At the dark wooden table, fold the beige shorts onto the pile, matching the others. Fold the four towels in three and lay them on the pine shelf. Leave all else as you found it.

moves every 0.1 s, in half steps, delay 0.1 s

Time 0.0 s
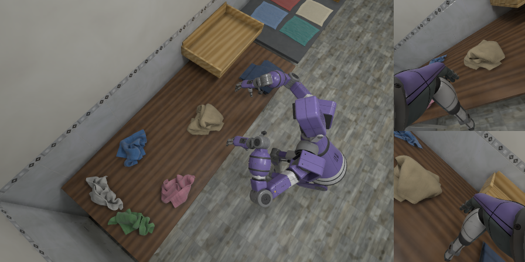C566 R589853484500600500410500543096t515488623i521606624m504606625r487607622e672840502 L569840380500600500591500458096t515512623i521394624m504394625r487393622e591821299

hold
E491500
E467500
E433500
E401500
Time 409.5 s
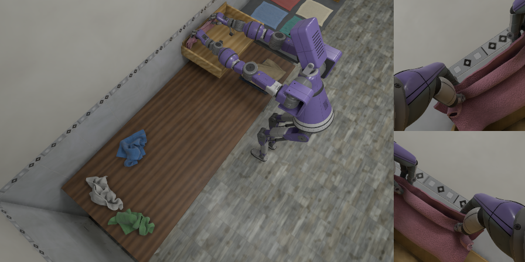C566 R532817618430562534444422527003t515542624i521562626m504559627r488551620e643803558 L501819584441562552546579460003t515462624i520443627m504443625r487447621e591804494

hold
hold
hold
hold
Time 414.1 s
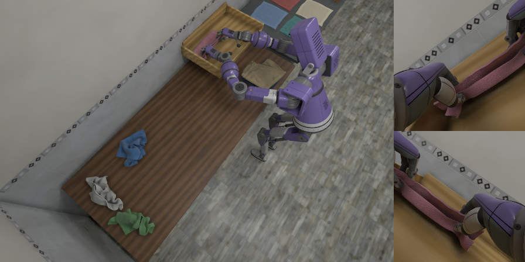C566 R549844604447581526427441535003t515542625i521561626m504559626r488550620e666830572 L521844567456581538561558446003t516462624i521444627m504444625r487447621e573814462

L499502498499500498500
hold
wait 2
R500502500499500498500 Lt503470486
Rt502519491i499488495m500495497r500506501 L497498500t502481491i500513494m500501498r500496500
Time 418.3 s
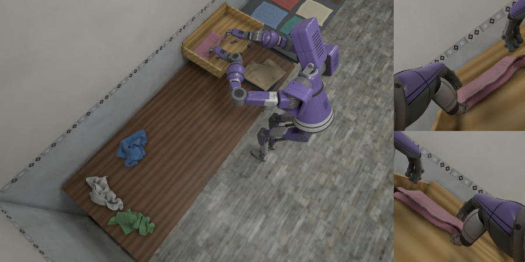C566 R568833590452584523424446537044t515517624i521577625m504577625r488577622e681831580 L539832553460585535564553444044t515483624i521424625m504424625r487423622e569807445

R556476478497498493500 L534474450493508495500
R556474478497496493500 L534472450495508494500
R555476479498496494500e536480519 L535476451496508495500
R556476480498498494500 L535476451496508495500
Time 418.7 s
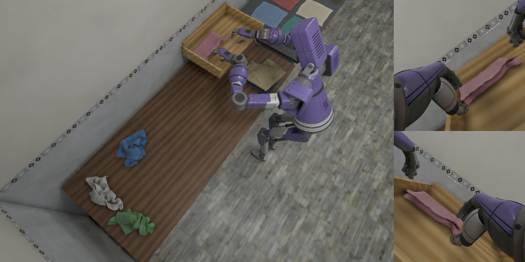C566 R580828585455587521421451536044t515517624i521577625m504577625r488577622e689828584 L547827542465587534562549438044t515483624i521424625m504424625r487423622e569804434

R558474479497498493500 L535474451495508494500e504476451
R555474479497496493500 L533474452493508495500e506474457
R555474479497496493500 L533476452493508495500e508478455
R552476481 L530476455496508495500
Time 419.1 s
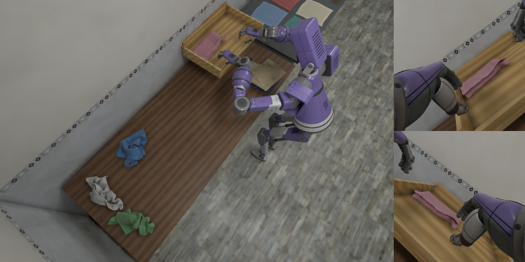C566 R593822580459589518418455535044t515517624i521577625m504577625r488577622e697824587 L555821531470590533559544433044t515483624i521424625m504424625r487423622e570799423

R531488488497498497500 L519486472497504497500
R509496495
hold
hold
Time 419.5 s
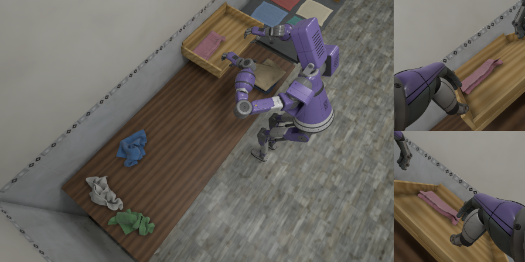C566 R599819577460590516417457535044t515517624i521577625m504577625r488577622e700823588 L559819526472590532558543431044t515483624i521424625m504424625r487423622e571798420

R473508511500502500500t500503500i500498500m500498500r500497500 L484508521500498500500t500497500i500503500m500503500r500503500
R449514523t500508500i500492500m500492500r500491500 L468514544500494500500t500492500i500508500m500508500r500509500
R440518528500502500500t500511500i500489500m500488500r500488500 L460520556500492500500t500488500i500512500m500512500r500513500
R439520529501504502500t500511500i500489500m500488500r500488500 L460520555501492502500t500488500i500512500m500512500r500513500
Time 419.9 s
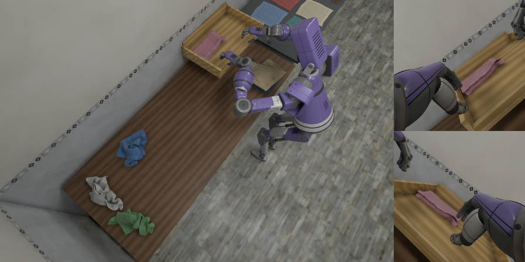C566 R593821580461590516417457536039t515520624i521574625m504574625r488574622e695823587 L555820530472591532560542432038t515480624i521427625m504427625r487426622e570799424

R442518527m500496500r500496500 L462518551501492502500t500498500i500502500m500501500r500505500e495506551
R442516527501502502500t500506498i500496499m500498499r500496500 L463518553501490502500t501492498i500505499m500503499r500504500e497504557
R442518527501504502500t500499500i500499500m500498500r500497500 L463518553501492502500t500499500i500503500m500503500e499506560
R440518528t500502500i500497500m500496500 L462520554501492502500t500497500i500504500e501510556
